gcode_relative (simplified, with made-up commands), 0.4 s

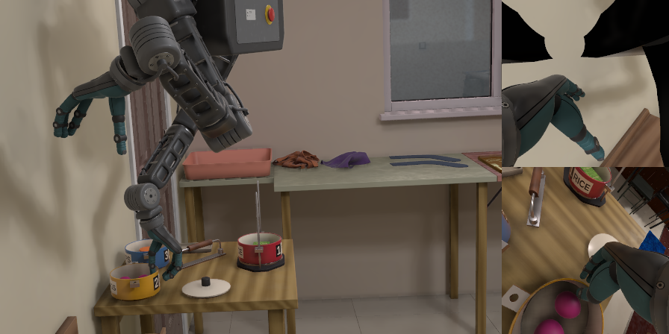R 235 27 52, 28 21 -94, -75 -56 -35, 18, tips 15 30 124, 21 63 125, 4 64 125, -13 64 122. L 2 541 507, 27 -1 -96, -96 0 -27, 96, tips 15 12 123, 21 -106 124, 4 -106 125, -12 -107 122. Base. Camera -773 1516 671, 42 -89 -19, -90 -42 -6

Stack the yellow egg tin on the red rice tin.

T1 G91 G1 X0.0 Y-0.2 Z-0.4 A0.0 B0.0 C0.0 S8.2
T1 M100 (thumb) -0.1 6.7 -0.1
T1 M100 (index) 0.0 -5.0 0.0
T1 M100 (middle) 0.0 -4.1 0.0
T1 M100 (ring) 0.0 -5.2 -0.1
